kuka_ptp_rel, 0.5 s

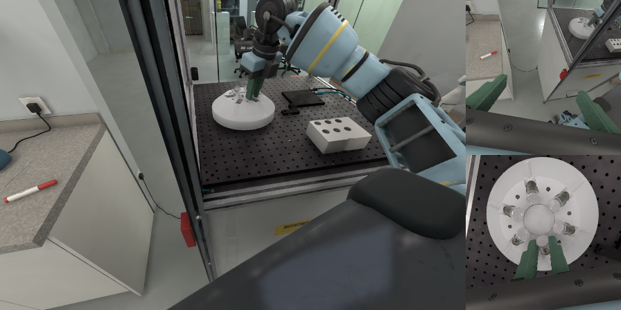R joints 105 49 -68 80 -97 101 17, 561 -354 1189, 23 5 -97, 22 -98 0, 18. L joints 59 111 24 117 -35 86 10, 196 310 1459, 61 -47 -63, -61 -79 -1, 110. Torso joints 499. Base. Head -29 42. Camera 111 -40 1430, 65 -35 -67, -48 -88 0

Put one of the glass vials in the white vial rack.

R: PTP_REL {A1 1.43, A2 -2.39, A3 -0.17, A4 -3.87, A5 -0.48, A6 0.75, A7 -1.42}
R: GRIP(12.4)
